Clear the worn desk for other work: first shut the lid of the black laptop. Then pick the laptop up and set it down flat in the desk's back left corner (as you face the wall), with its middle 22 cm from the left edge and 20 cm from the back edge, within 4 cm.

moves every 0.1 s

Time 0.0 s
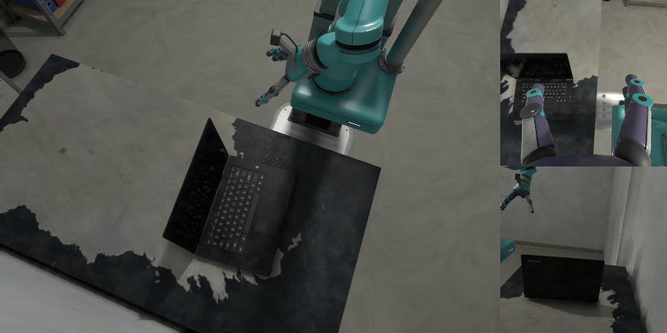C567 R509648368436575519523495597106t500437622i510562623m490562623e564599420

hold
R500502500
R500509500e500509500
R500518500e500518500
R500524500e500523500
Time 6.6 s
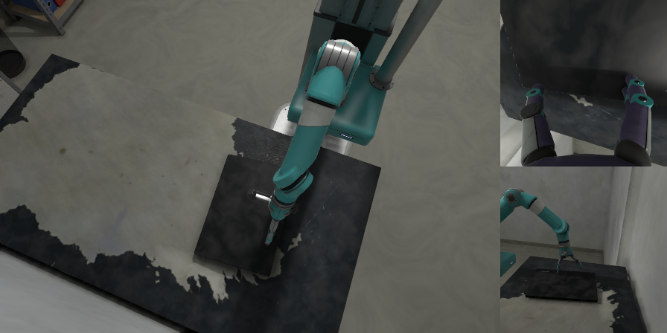C567 R518728305487597478523524594106t500436622i510563623m490562623e545642371

R501514499
R500510500
R500506500m500499500
hold
hold
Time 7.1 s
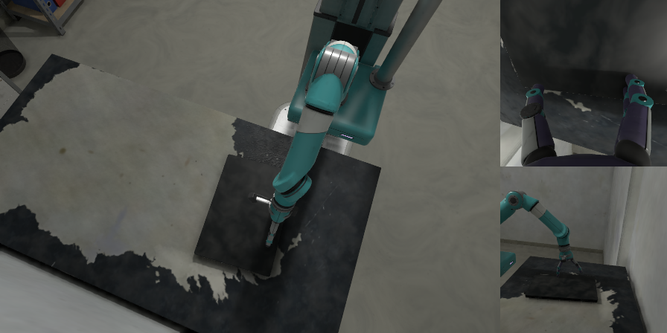C567 R518732305488597479523523594106t500436622i510563623m490564623e545643370

R500503500500500500500
R500504500m500498500
R500505500
hold
R500505500
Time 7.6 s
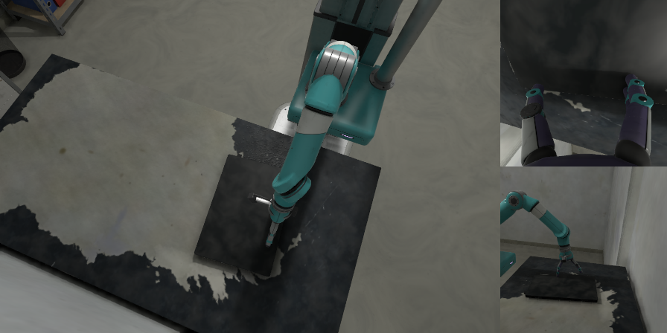C567 R518732305488597480523522595106t500436622i510563623m490563622e544644369

Rm500498501
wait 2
R498501500
R496497501
R490492503499500501500m500498501
R484488505500500502500m500499501
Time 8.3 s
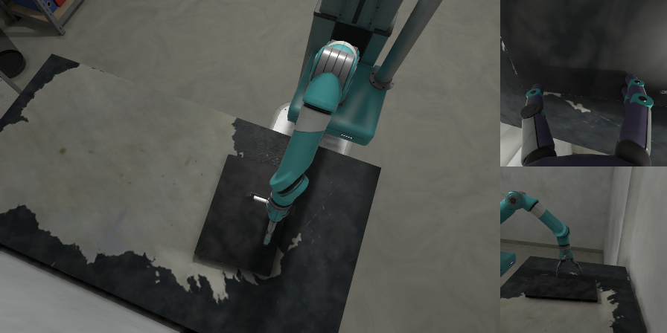C567 R515730306488597480523522595106t500436622i510563623m490561623e544643370

R475489508503500503500m500501500
R467492511505499504500
R459498514506499505500
R454502516507499506500
R452505517508499507500
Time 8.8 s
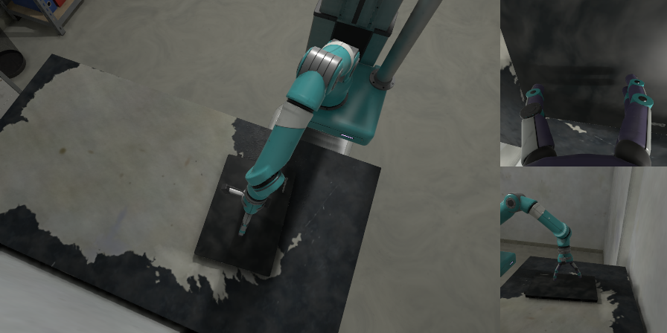C567 R496728312480597489520515597106t500436622i510563623m490562623e537646371

R451506517509499507500
R452506517509499507500
R453505516508499507500
R457505515507499507500
R463504513507499506500
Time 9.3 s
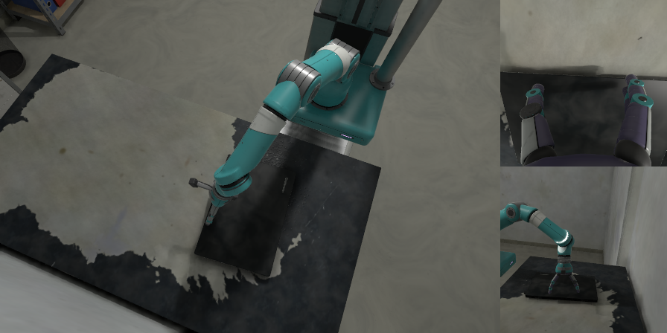C567 R474731319471596501518504598106t500436622i510563623m490562623e527655369

R473503509505499504500
R483502506503499503500
R491501503
hold
hold
hold
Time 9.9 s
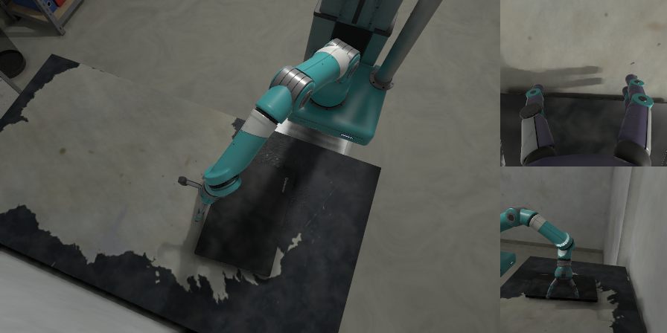C567 R465732322467594505516500599106t500436622i510563623m490562623e523659369

R500503500
R500507500
R500513500
R501515500
R504513499
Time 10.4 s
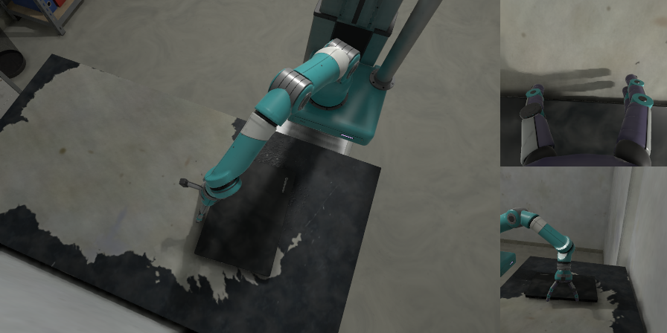C567 R465736322466594505516500599106t500436622i510563623m490562623e523661368

R509510497
R515505494500499500500
R520502492500498500500
R526500490500496499500
R533500487500495498500
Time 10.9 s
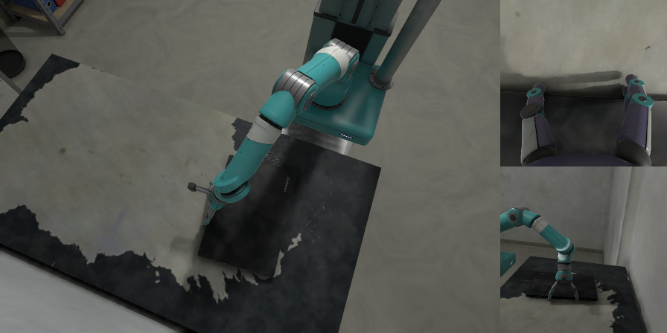C567 R472739320466594505515501599106t500437623i510563623m490562623e526659367

R538501485500493498500
R537500485500493498500t500499499
R539500486500493498500t500498499
R541500487500493498500
R542500488500493497500
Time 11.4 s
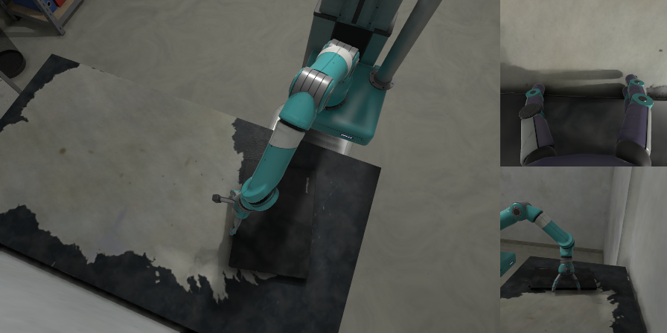C567 R491739313468595501504500600106t500437622i510563623m490563623e535654364

R542500488500493497500
R543500489500493498500
R544500490500492498500
R544500491501492497500
R544500492501493497500
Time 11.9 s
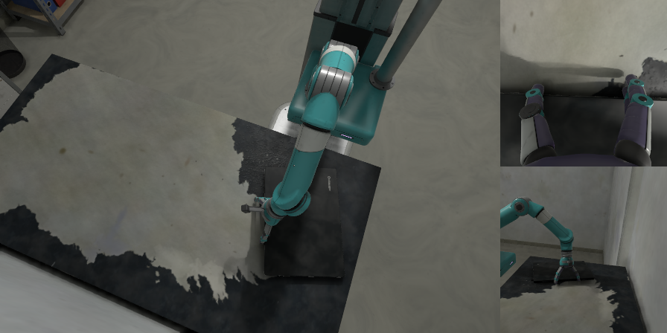C567 R511739308472596497491500600106t500436622i510563623m490562623e545651363

R545500493500493498500
R545500494500492498500
R545500496501492497500m500501499
R544500497501493497500
R542500498500493498500
